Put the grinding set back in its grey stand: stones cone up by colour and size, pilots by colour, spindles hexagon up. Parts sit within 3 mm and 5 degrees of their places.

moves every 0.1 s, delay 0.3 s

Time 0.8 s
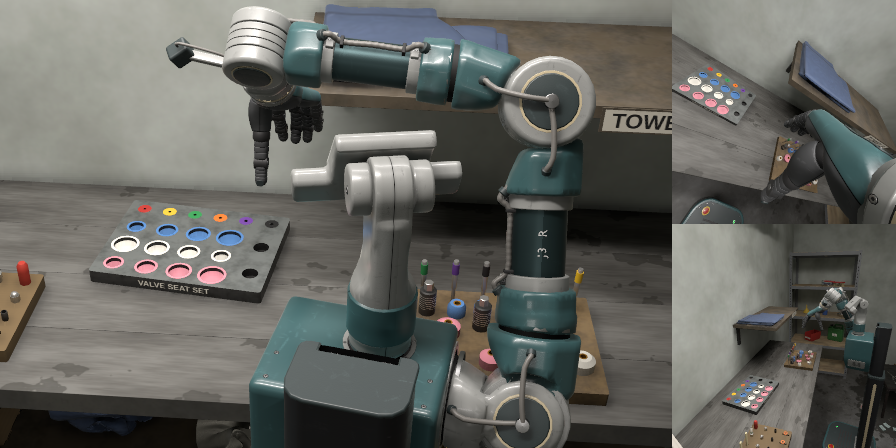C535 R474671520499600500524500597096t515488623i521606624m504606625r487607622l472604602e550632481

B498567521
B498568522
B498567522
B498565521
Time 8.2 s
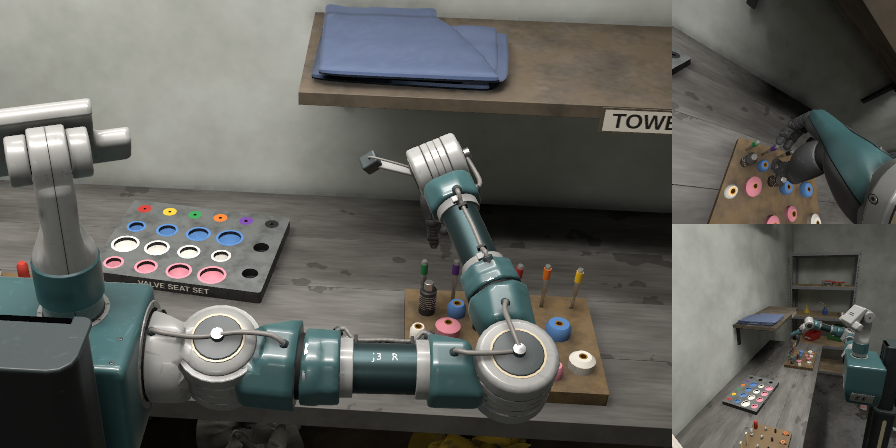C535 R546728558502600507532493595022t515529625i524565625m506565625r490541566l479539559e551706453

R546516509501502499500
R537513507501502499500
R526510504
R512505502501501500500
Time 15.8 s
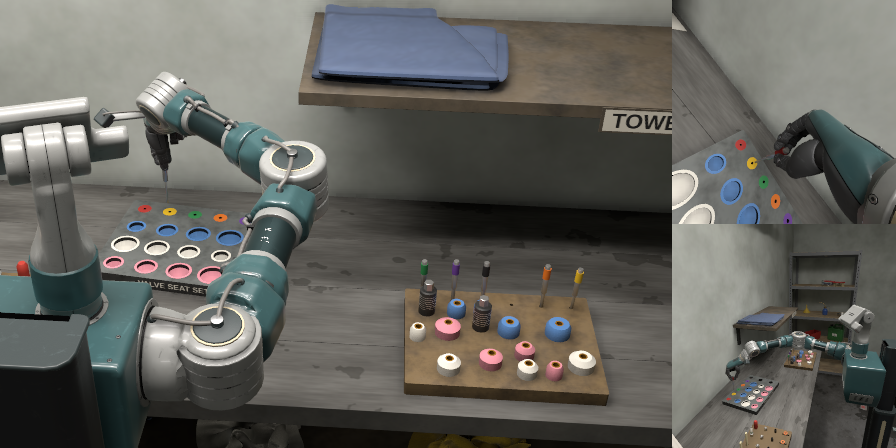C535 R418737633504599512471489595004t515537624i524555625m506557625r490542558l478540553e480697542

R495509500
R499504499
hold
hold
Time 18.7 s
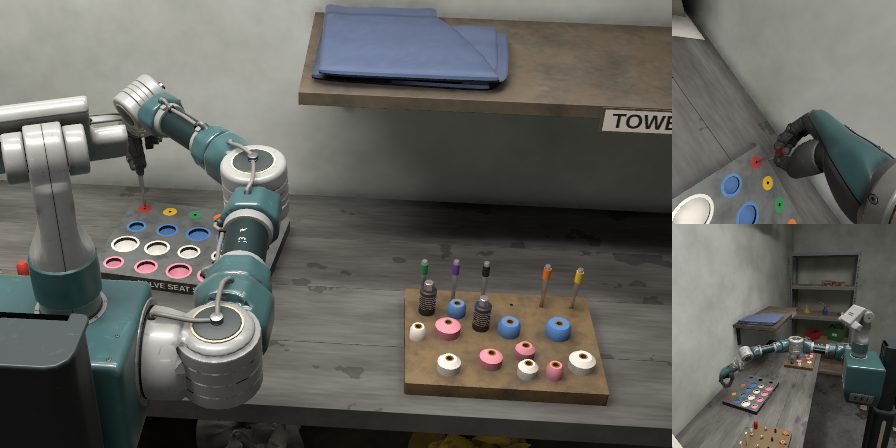C535 R411742635503599510468491594003t515537624i524555625m506556625r490542558l478540553e472699544

R499503498
R499504498
R499504498
R499504498
hold
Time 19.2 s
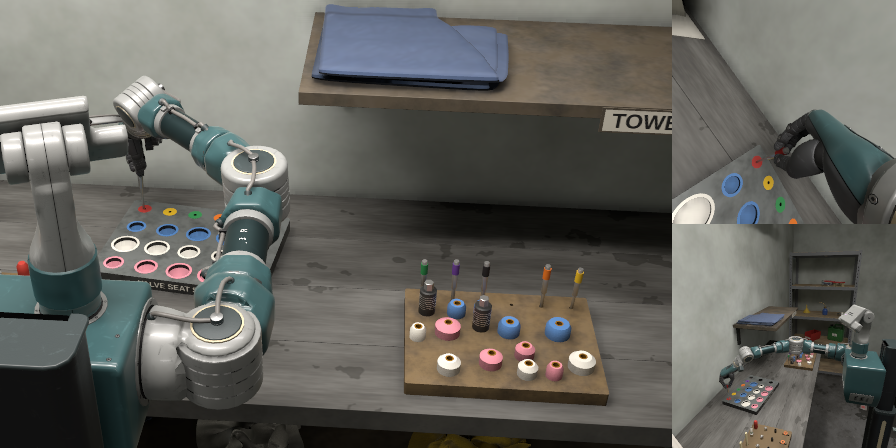C535 R411743635503599510468491594004t515537624i524555625m506557625r490542558l478540553e472700544

R499504499499500499500
hold
hold
R500499499
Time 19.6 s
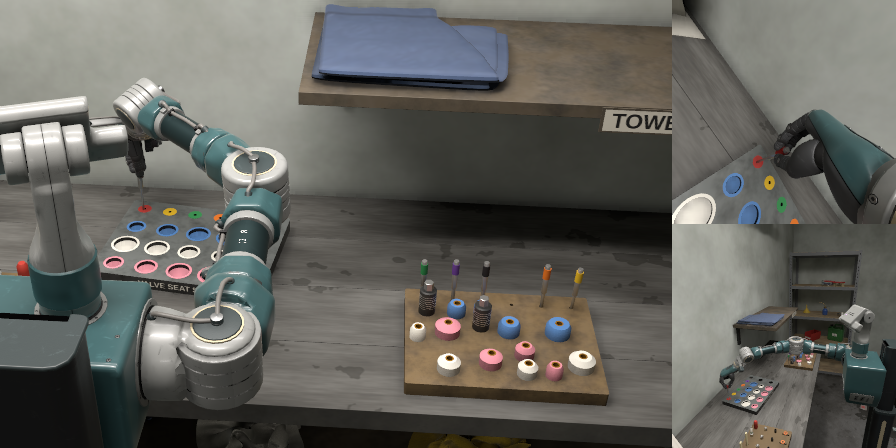C535 R411743635503599511468491594003t515538624i524555625m506556625r490542558l478540553e472700544

R500496498
R500495499
hold
R499498498
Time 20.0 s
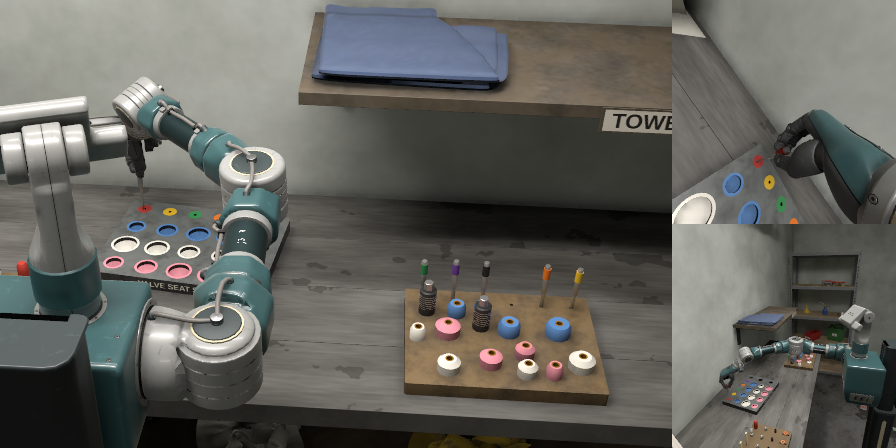C535 R411743635504599510468492594003t514538624i524555625m506556625r490542558l478540553e471700544

hold
hold
R499500499
R498501498
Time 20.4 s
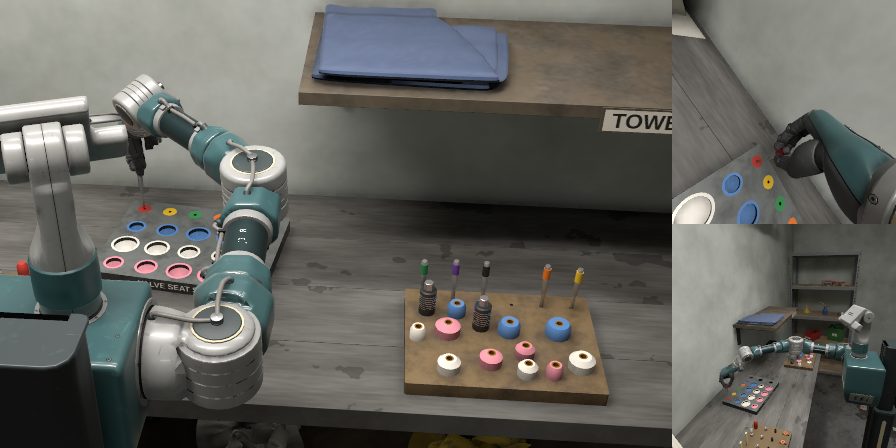C535 R411742635504599510468492594003t514538624i524555625m506556625r490542558l478540553e471700544

R498503498
R498504498
R499504498
R499504498
hold
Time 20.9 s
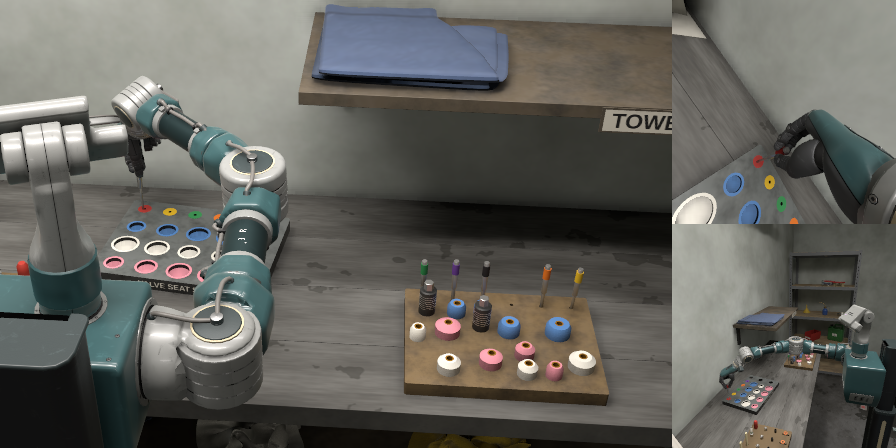C535 R411743635504599510468492594003t514538624i524555625m506556625r490542558l478540553e471700544

R500504499
hold
hold
R499499499
R499496499
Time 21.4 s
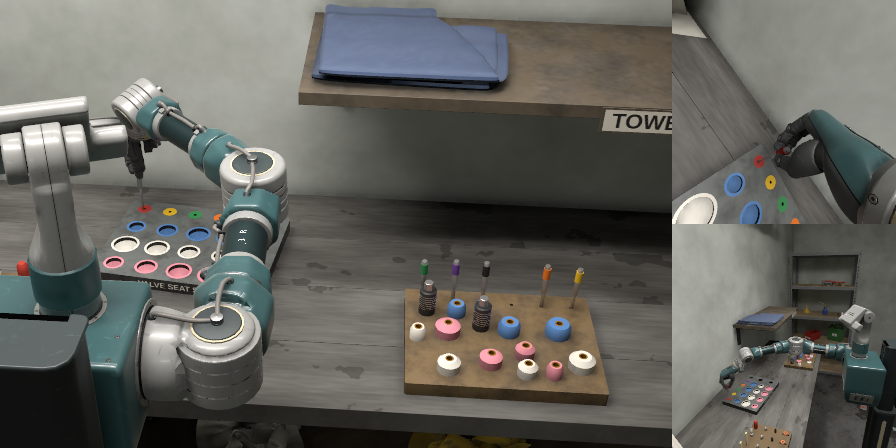C535 R410744635504599510468492594003t514538624i524555625m506556625r490542558l478540553e471700544

R499495499t501507498
hold
hold
hold
R502499501497500503500
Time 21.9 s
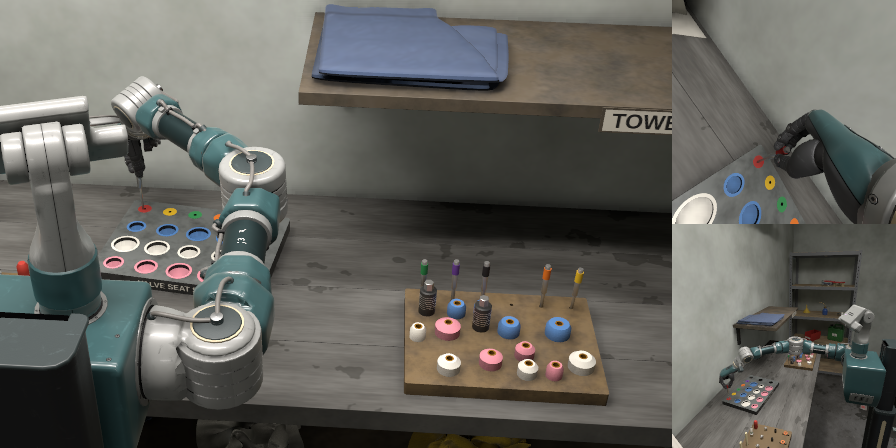C535 R410743635504599510468492594003t514538624i524555625m506556625r490542558l478540553e471700544

R504499502493500506500
R503499502494500505500
hold
hold
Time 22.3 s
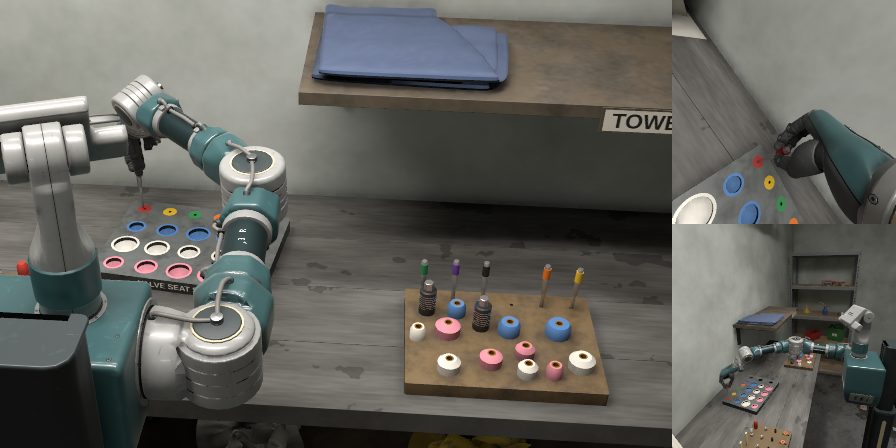C535 R411742635502600508468493594003t515538624i524555625m506556625r490542558l478540553e471700544

hold
R500500499
R501501500
R500503500
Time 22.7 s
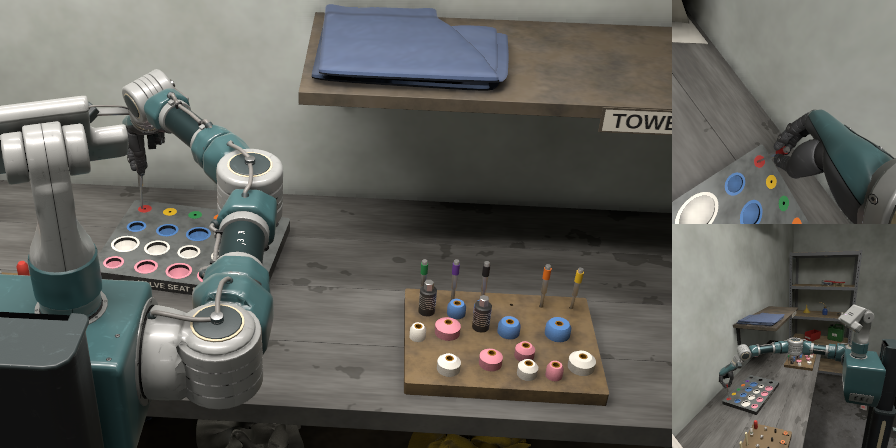C535 R411742636498600503468496595003t515538624i524555625m506556625r490542558l478540553e470701544

R499503499
R499504498
R500504498
hold
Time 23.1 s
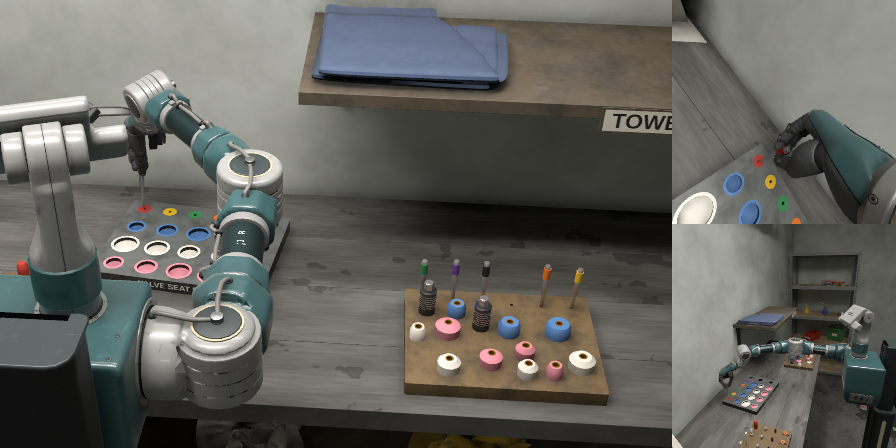C535 R412743636498600503468496595003t515538624i524555625m506556625r490542558l478540553e469701544

hold
R499499499
R499495499
hold
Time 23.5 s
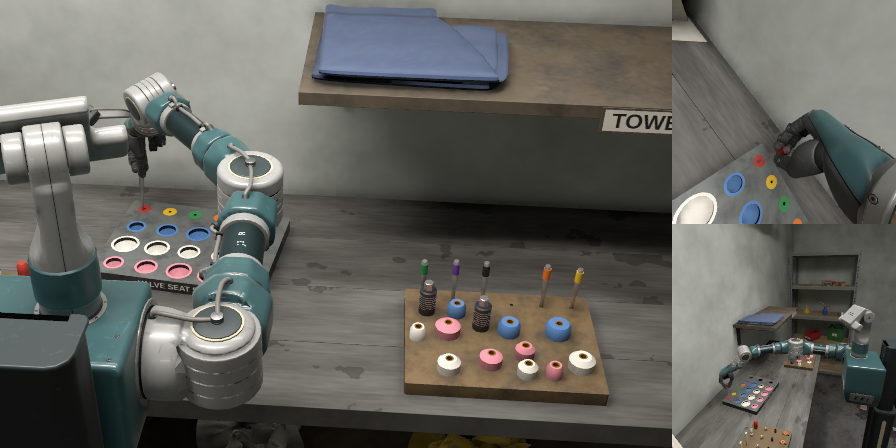C535 R412743636498600504468496595003t515538624i524555625m506556625r490542558l478540553e470702544

hold
R499498498
Rt502507498
hold
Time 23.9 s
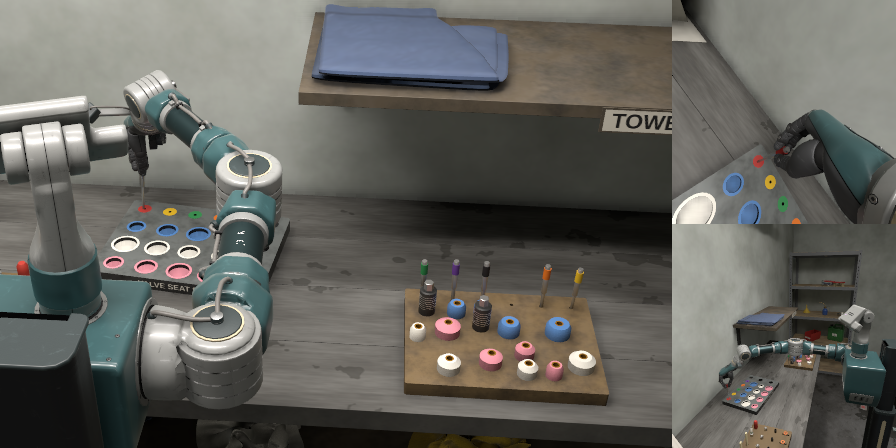C535 R412743636498600503468496595003t515538624i524555625m506556625r490542558l478540553e469701544

hold
R499499498504500498500t501506498
R498499497506500497500t501505499m500497499r500500501e506495499
R499499497505500498500l501500501
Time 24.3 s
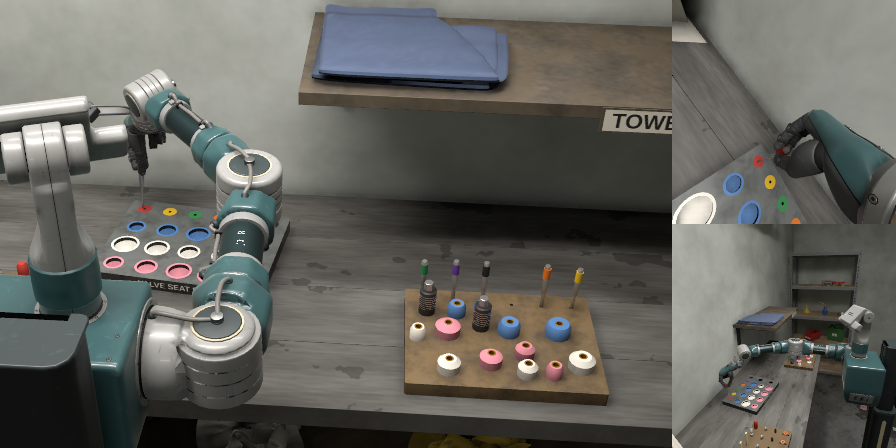C535 R412742636498600503468496595003t515538624i524555625m506556625r490542558l478540553e469701544

hold
Ri499498500r500500501
hold
R499500498
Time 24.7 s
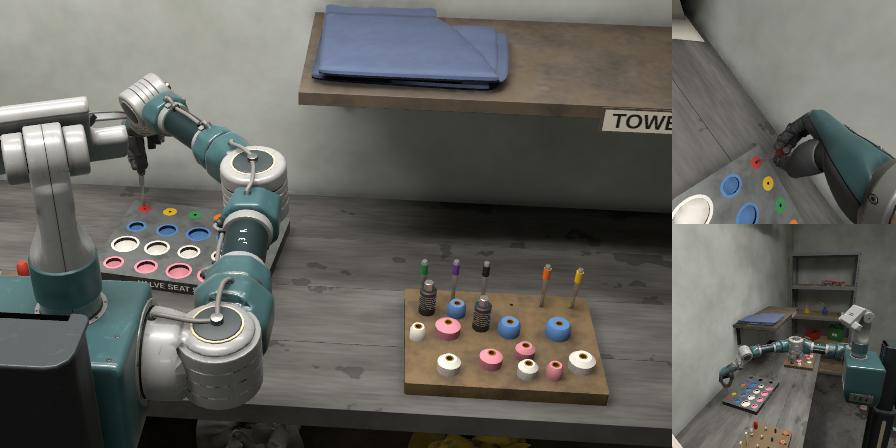C535 R412742636501600509468492594004t515537625i524555625m506556625r490542559l478540553e472700544

hold
R500501497
R501503497
R501504498
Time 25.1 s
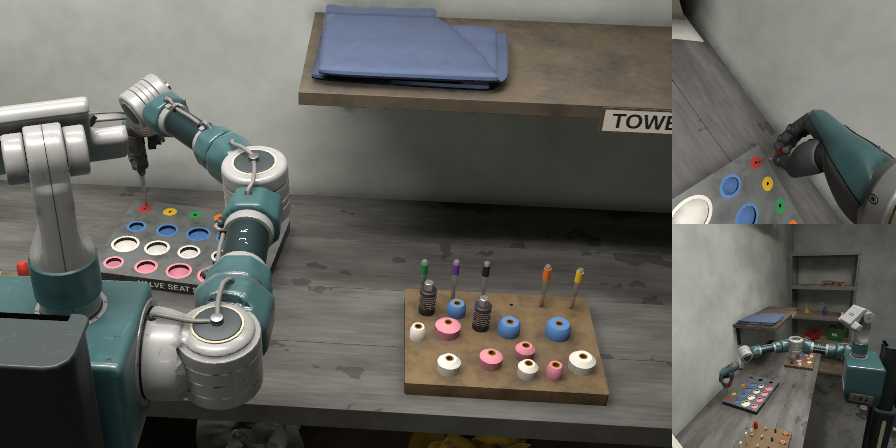C535 R412742636500600509468492594004t516537625i524556626m506556625r490542560l479540554e472700544

R500504499
R499505499
Rt499505498i499496498
Rt499506498
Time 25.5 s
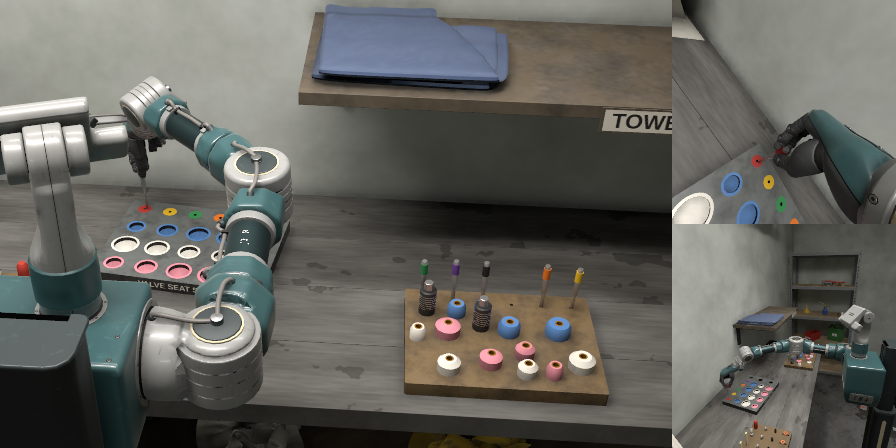C535 R412743636500600509468491594004t516537625i524556626m506556625r490542560l479540554e473700544

Rt499507498r500500499
Rl500500499
hold
R499499499r500500499
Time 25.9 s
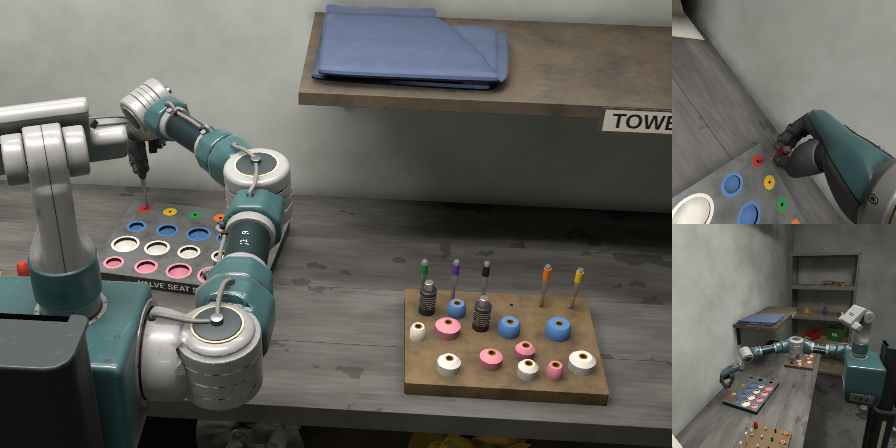C535 R412744636500600509468491594003t516537625i523555625m506555625r490542560l479540554e473701544

R499496499
R499495499
R499496498
hold
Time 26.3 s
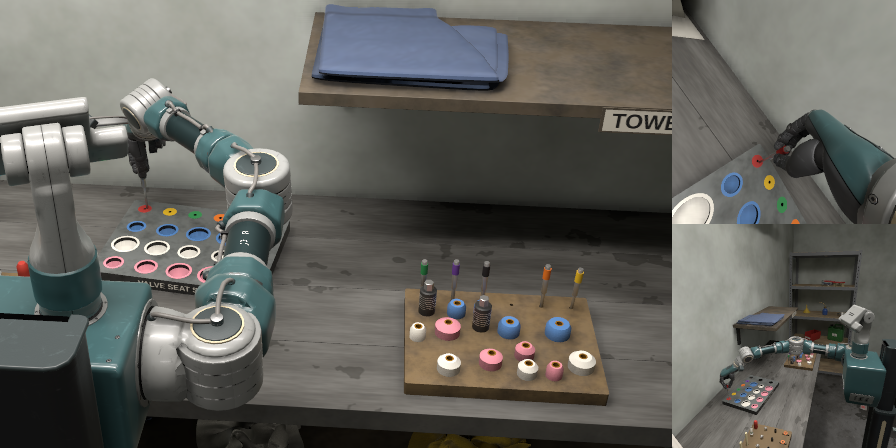C535 R412744636500600509468491594003t515538625i524556625m506555625r490542559l479540553e473701544

hold
R499500499
R498501498
R497502498
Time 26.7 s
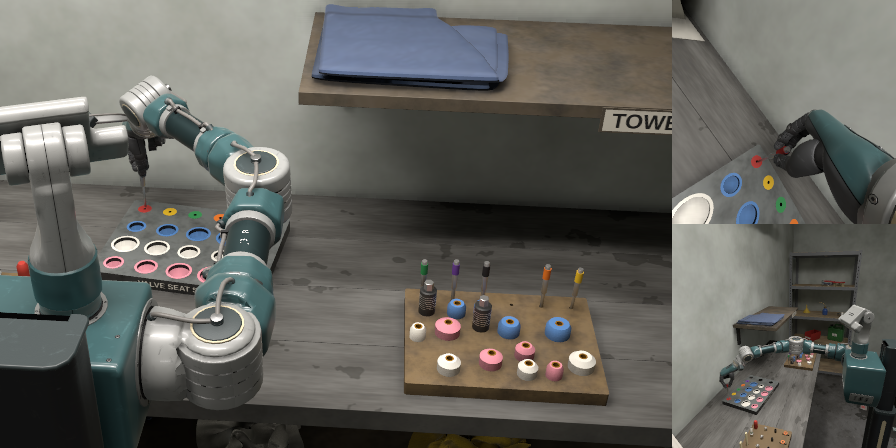C535 R412743636500600509468492594003t515538625i524556625m506556625r490542559l479540553e473700544

R498503498
R499504498
R499504498
R499502499
hold
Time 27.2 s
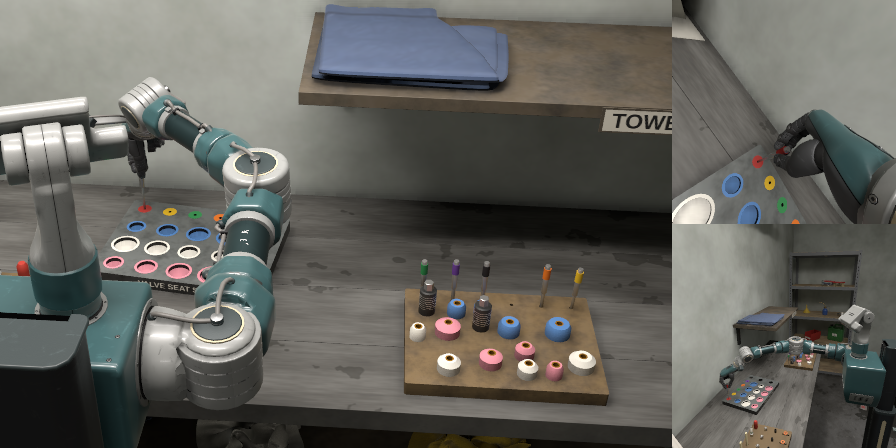C535 R412744636500600509468492594003t515538625i524556625m506556625r490542559l479540553e472701544

hold
hold
R499503499
R500506499
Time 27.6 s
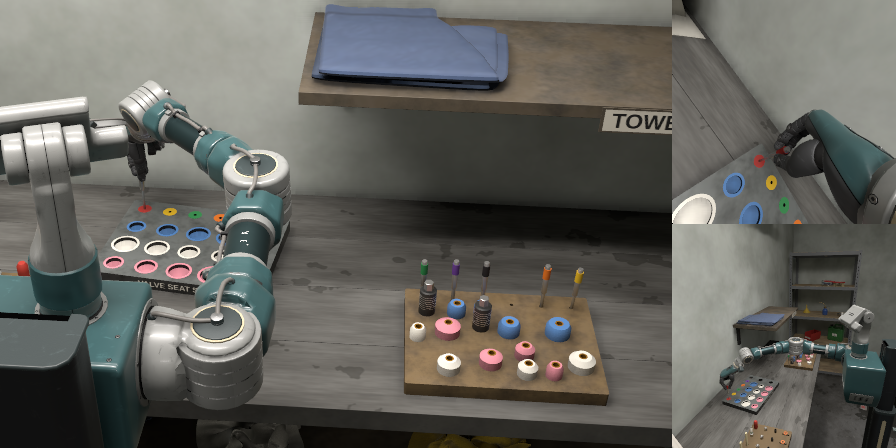C535 R411745636500600509468492594003t515538625i524556625m506556625r490542559l479540553e472701544

R500508500
R500507500
R499505499
hold
hold
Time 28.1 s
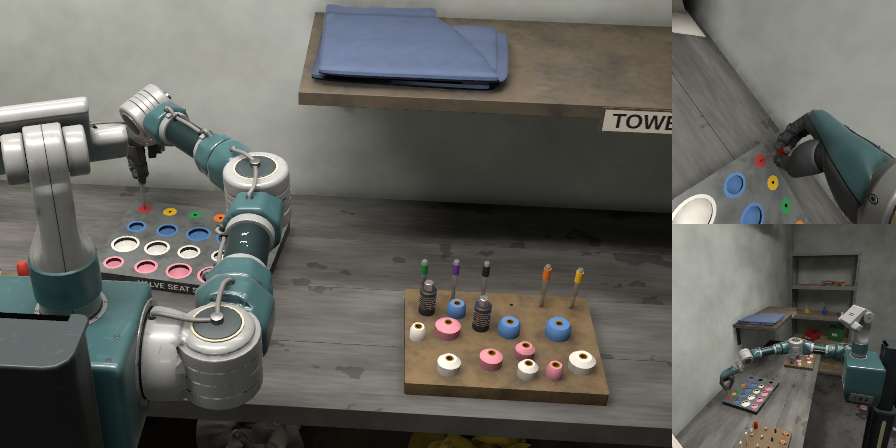C535 R412747636500600509468492594003t515538625i524556625m506556625r490542559l479540553e472702544

hold
Rt500504499i500498499m500498499
R499500499t500501500i500499500m500499500
Rt500499500i500501500m500501500
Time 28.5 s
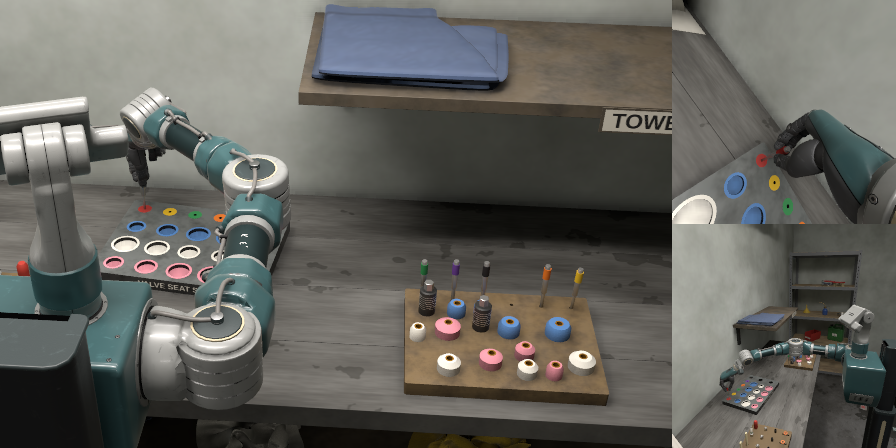C535 R412749636501600509468492594003t515538625i524556625m506556625r490542559l479540553e472703544

R499500498t500498500i500502500m500502500
Rt500498500i500503500m500503500
Rt500497500i500503500m500503500
Rt500493500i500507500m500507500r500500502l500500502
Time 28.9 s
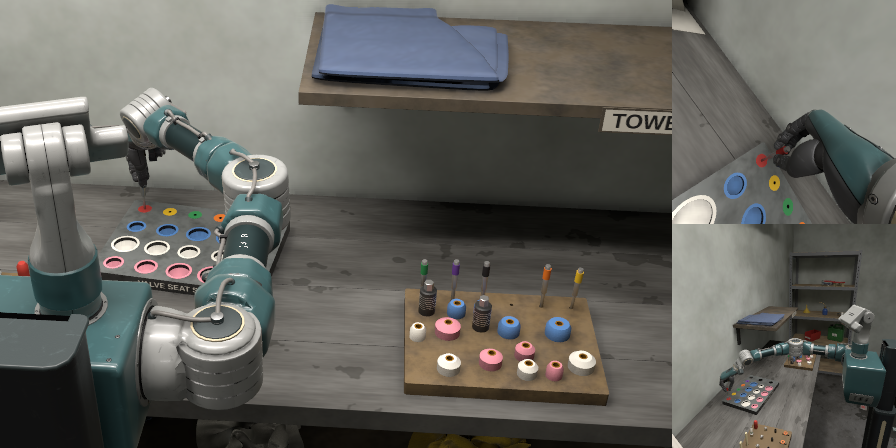C535 R412749636500600509468492594006t515536625i524557625m506557626r490542559l479540553e472703544

Rr500499505l500500503
Rl500500503
R499497499r500499505l500500503
R499487499r500500502
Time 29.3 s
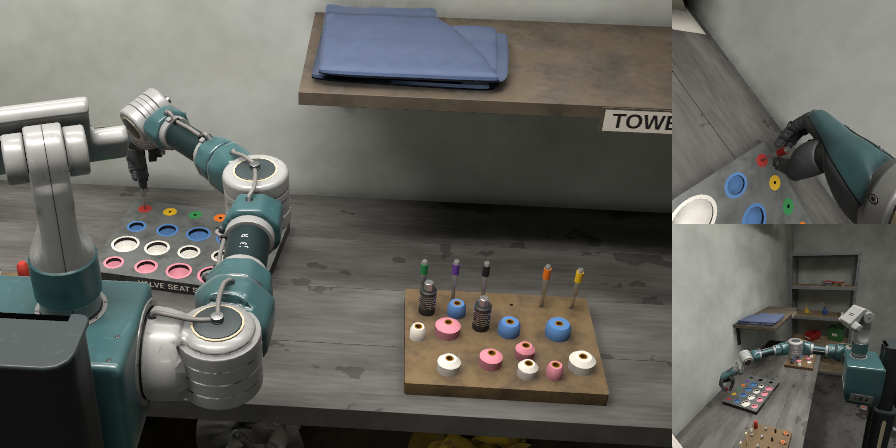C535 R412749636501600509468492594016t515531625i524562625m506562626r490542560l478540554e472703544

R501476497501500499500r500500502l500500502
R514473492502502499500
R530476486503504500500e538484494
R545487482503506500500l501499501e551488490
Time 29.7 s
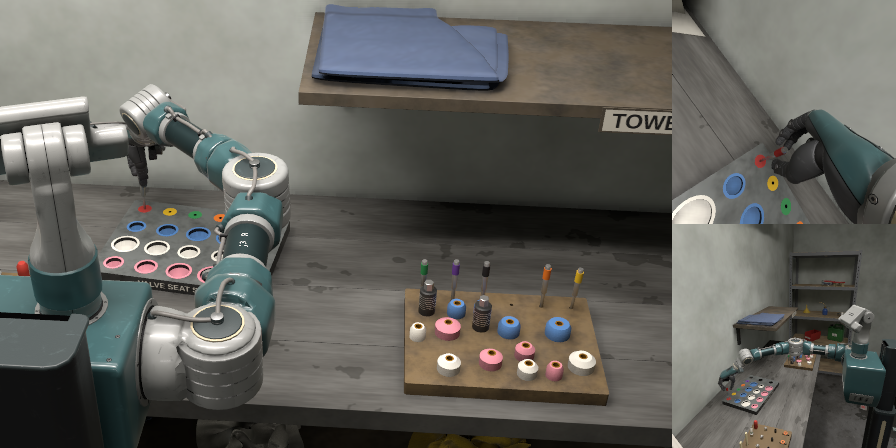C535 R412744636501600509468491594022t515528625i524565625m506565626r490541565l478540558e472701544

R551495479503506500500e555494486
R553501477502507500500e554497482
R553502477502507501500e552500479
R553502477502507501500e548500477
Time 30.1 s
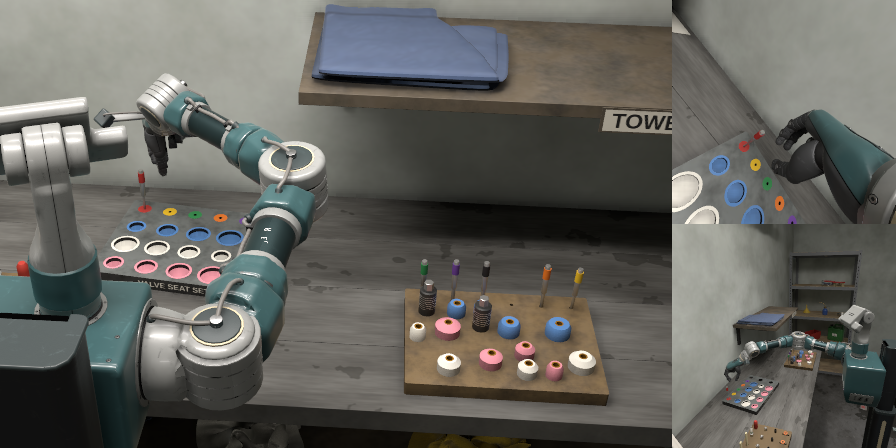C535 R425738630502599513474488596022t515528625i524565625m506565626r490541566l479540559e486696541

R553502478502507500500
R553502478501507500500
R553501478501506500500
R553501478502506500500e538504468
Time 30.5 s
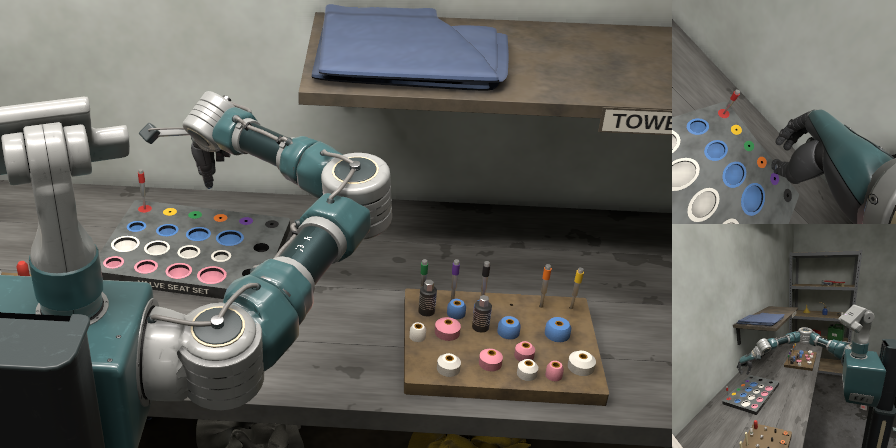C535 R447739621502599516484484597022t515528625i524565625m506565626r490541566l479539559e508696532

R553501478502507501500e535501466
R553500478501507501500
R553499478500506501500
R553500479500506500500
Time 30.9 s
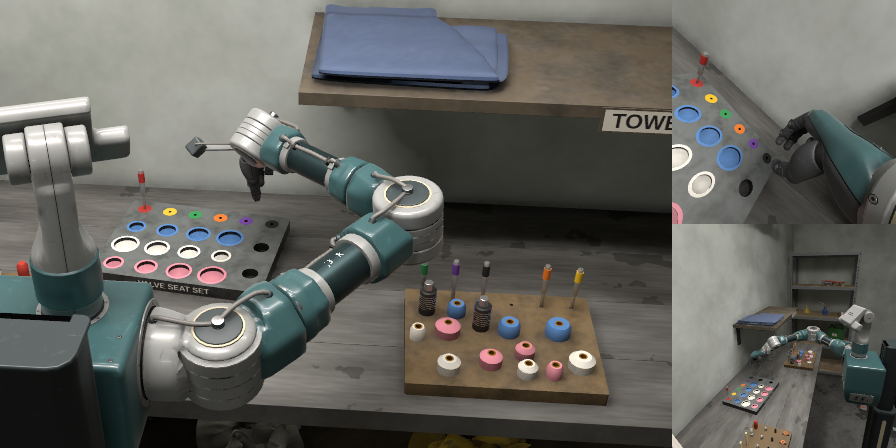C535 R469740612503598519493481598022t515528625i524565625m506565626r490541566l479539559e525697520

R554500479500506500500
R554499479499507501500
R554498479499507501500e518502464
R553498480499506501500e516502464
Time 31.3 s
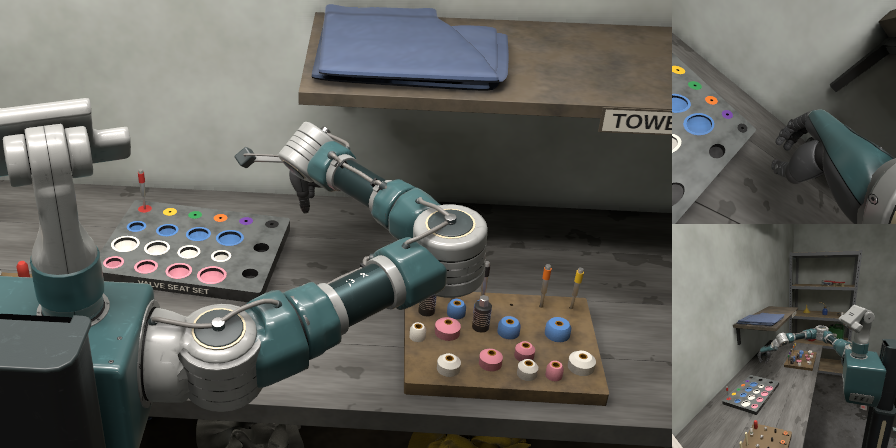C535 R492740604503598520502480598022t515528625i524565625m506565626r490541566l479539559e537699504

R553498480499506501500e514503464
R554498479499506501500e511504467
R554498480499506500500
R554497480499506500500
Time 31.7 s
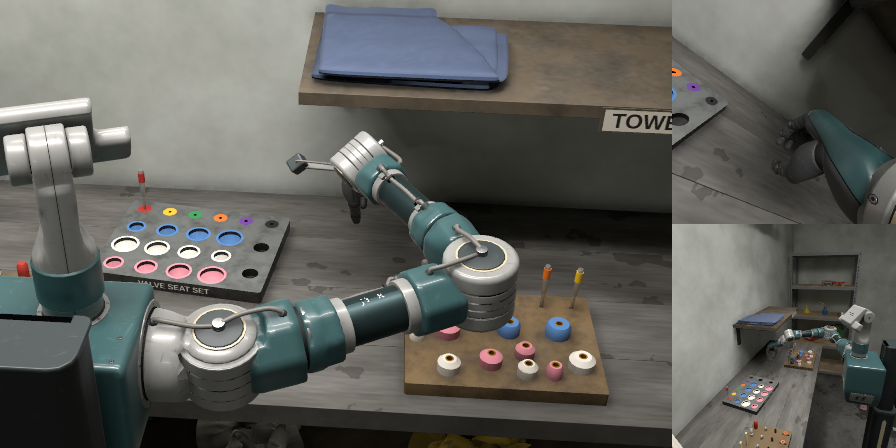C535 R514740595503598518511481598022t515528625i524565625m506565626r490541566l479539559e545700489

R553497480499507500500
R553498479499507501500
R553498479499506501500
R554498480499506501500
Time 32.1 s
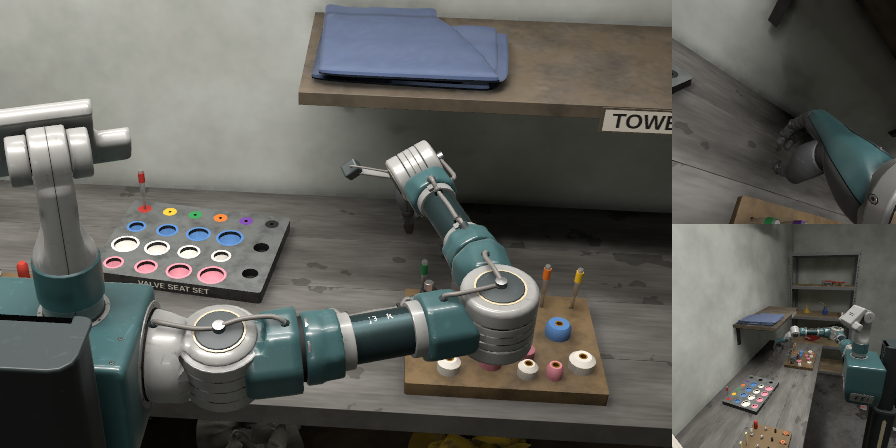C535 R539739586503599517521483596022t515528625i524565625m506565626r490541566l479539559e550703473

R554497480498506500500
R554497480498506500500
R553497480498506500500
R553497480499507500500
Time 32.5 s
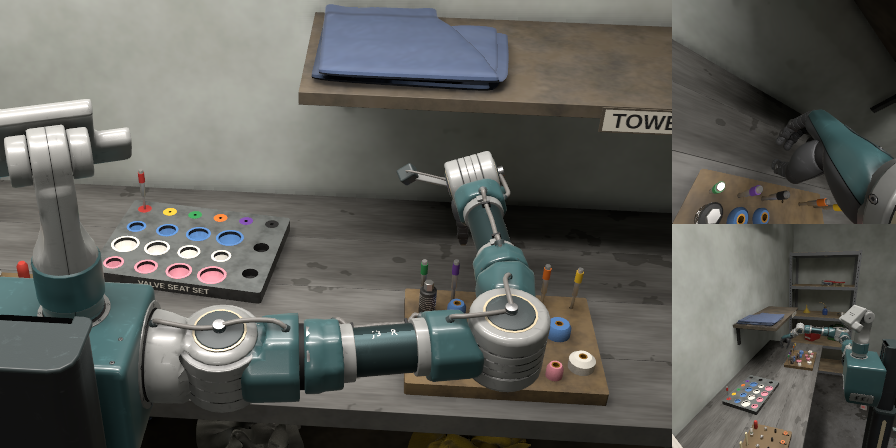C535 R559739579503599515529485594022t515528625i524565625m506565626r490541566l479539559e550704466

R552497480499507500500
R551498480499506500500
R548498481498505500500
R539498485498505500500
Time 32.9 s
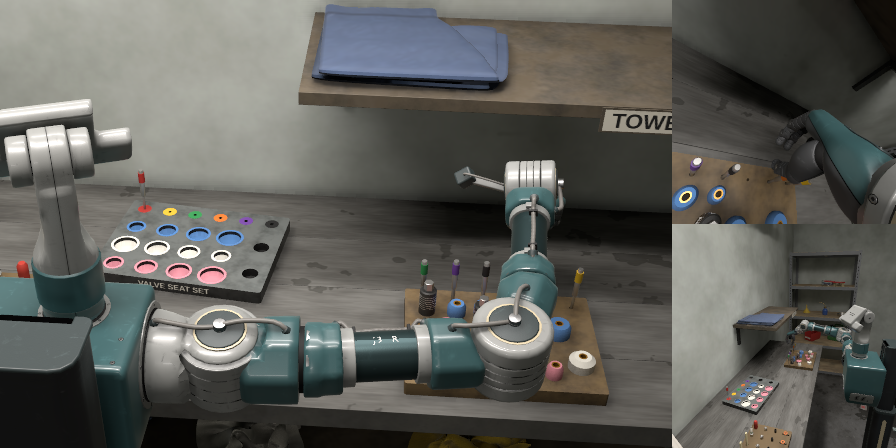C535 R581738571503599513537487592022t515528625i524565625m506565626r490541566l479539559e551705463

R527498490
R513499495499502500500
hold
hold
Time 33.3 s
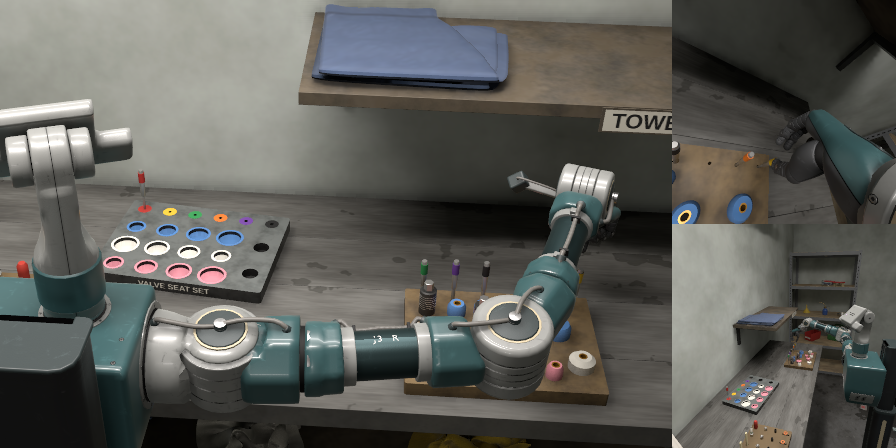C535 R601738563503599510544489589022t515528625i524565625m506565626r490541566l479539559e551704464

hold
hold
hold
R499506499
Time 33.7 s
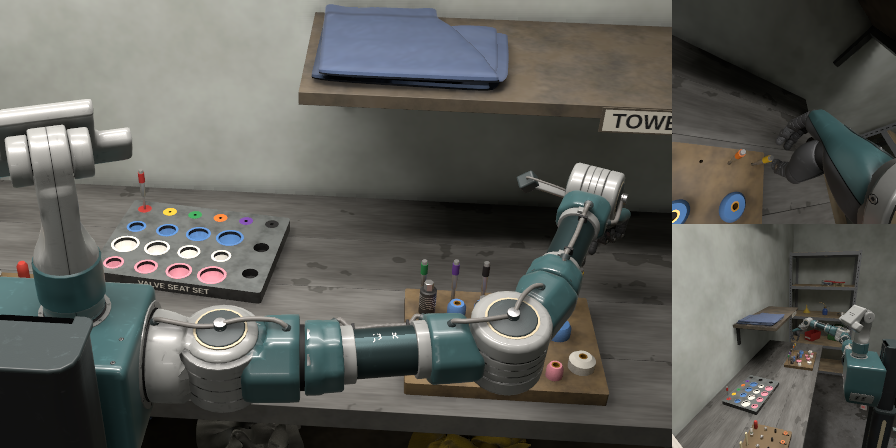C535 R602738563503599509545490589022t515528625i524565625m506565626r490541566l479539559e551704465

R498514499
R498520498
R498519498
R499517499
R498513499
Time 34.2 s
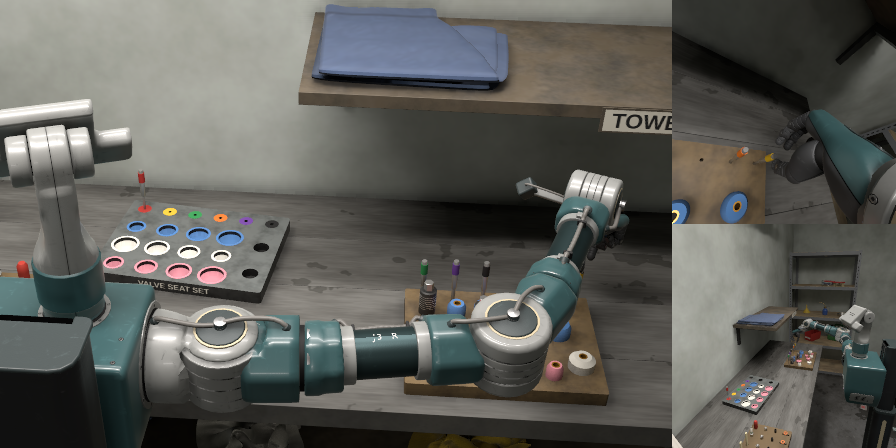C535 R602743563503600509545490589022t515528625i524565625m506565626r490541566l479539559e551705464

R498508499
hold
hold
hold
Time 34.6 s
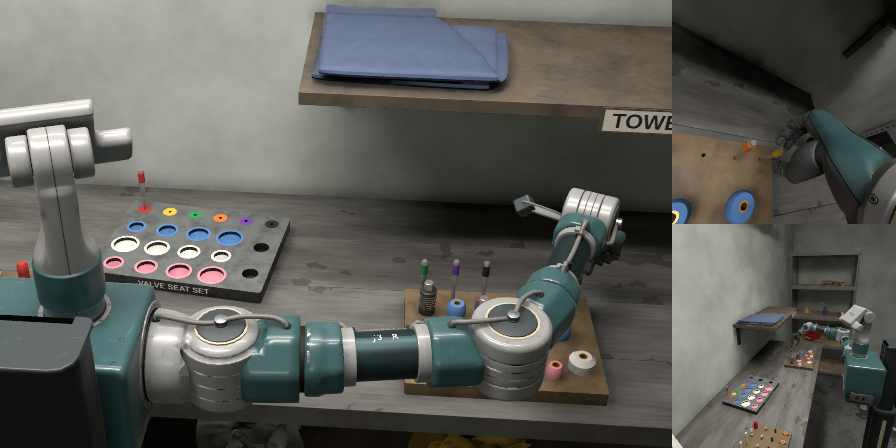C535 R602749563503599509545490589022t515528625i524565625m506565626r490541566l479539559e551706464

hold
hold
R498498500
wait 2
R498499499
hold
Rt500505500i500497500m501496500
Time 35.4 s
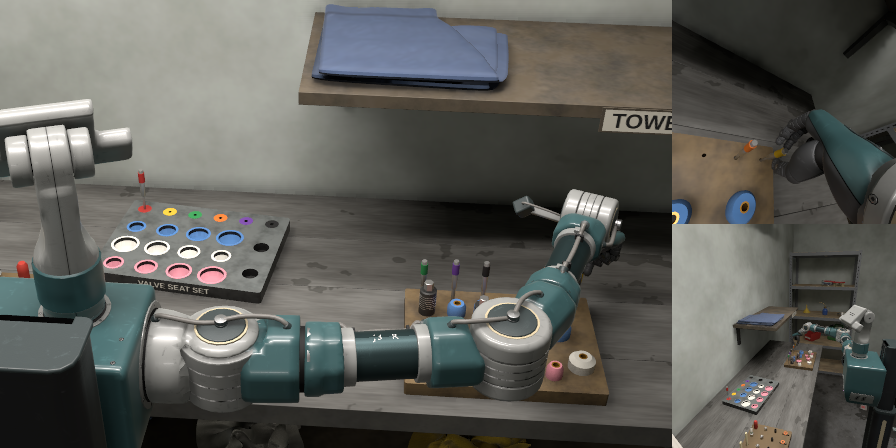C535 R602749563503599509545490589022t515528625i524565625m506565626r490541566l479539559e551706464

Rt500507500i500495500m501494500
Ri500495500
Rt500507500i500494500m500494500
Rt500506500i500494500m500494500
Ri500494500m500496500
Rt500500499i500494500m500500499
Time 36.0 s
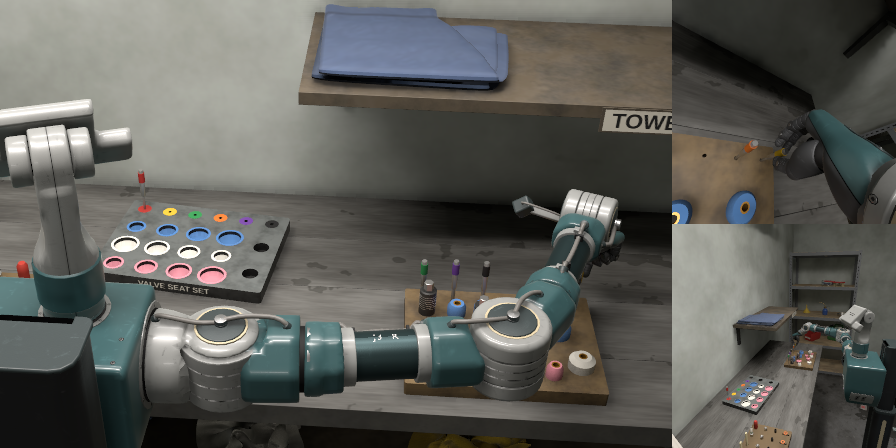C535 R602749563503599509545490589010t515535625i524560626m507559626r490541566l479539559e551706464

Rt500507498i499498499m499496498
Rt501512496i499498498m499494497r500500498l500500498
Rt501510498i499500499r500500497
Rm500495498l500500497
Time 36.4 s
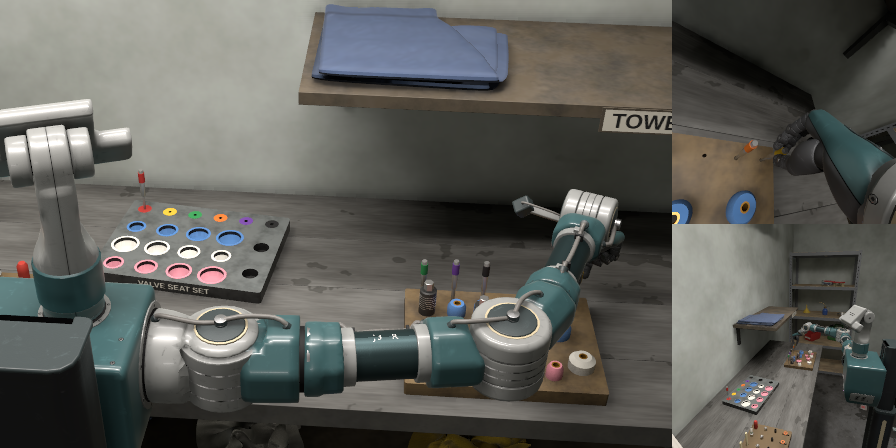C535 R602749563503599509545490589005t515536626i525555626m507557626r490541566l479539559e551706464

Rt500507498i499497499r500500497
Rl500501498
hold
hold
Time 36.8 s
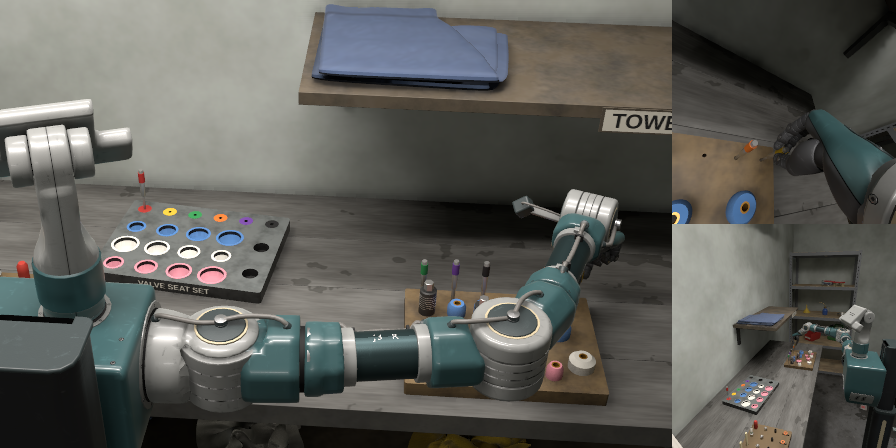C535 R602749563503599509545490589004t516538625i524556626m506557626r490540563l479539557e551706464

R499492499t499507498r500501499
R499485499
R498478503501499499500
R495475508
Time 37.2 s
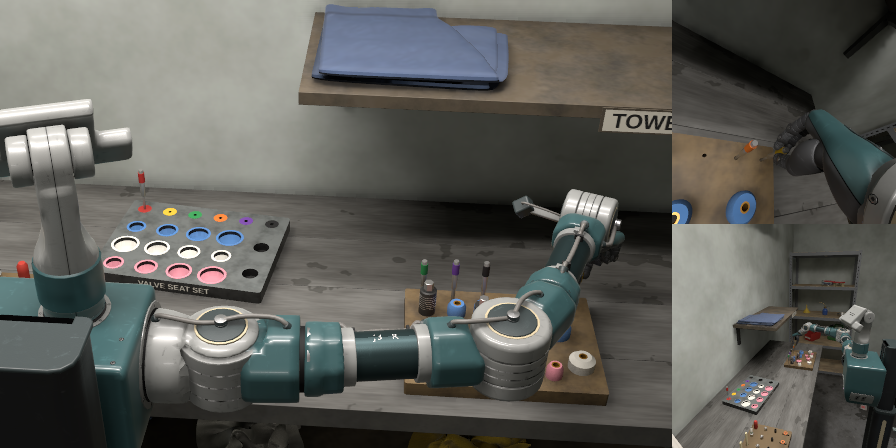C535 R602749563503600509545490589004t516538625i524555625m507557626r490541561l478540555e551706464

R481476516502498499500t499508498
R466480522502496500500t499509497r500500499l500500499
R452488523502495499500r500500498
R445496521502495499500l500500498
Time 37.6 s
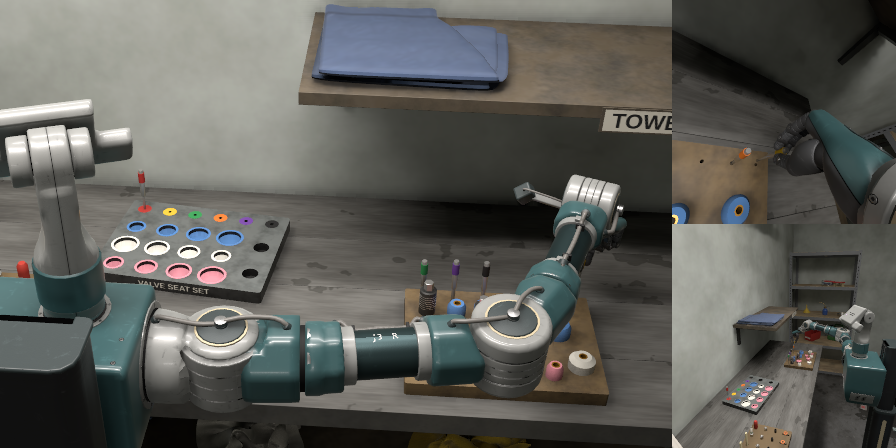C535 R601741565504599510544489589004t515538625i524555625m507557626r490541561l478540555e551705466

R442500518503494499500t500509497r499501498
R442501517503494499500
R442501517502494499500
R442502518502494499500
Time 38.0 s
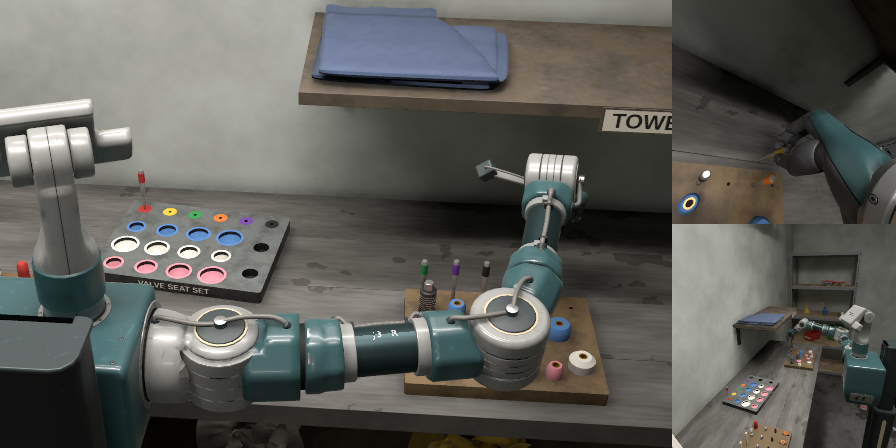C535 R582737575504599513538486591003t515538625i524555625m507557626r490541559l478540554e550705467

R442501518502494499500
R442502518502494499500t499508498
R442501518502494500500t499507498m500495498r500500501
R443501518502494500500l501500501
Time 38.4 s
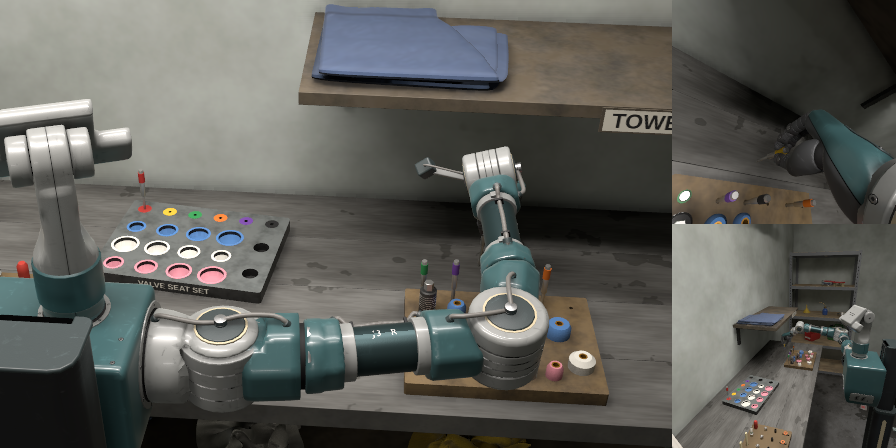C535 R559738583505598517530482594003t515538625i524555625m507557626r490542558l478540553e550705470

R443501518501494499500
R442501518501494498500r500499501
R441500518502494499500
R442500518502494499500
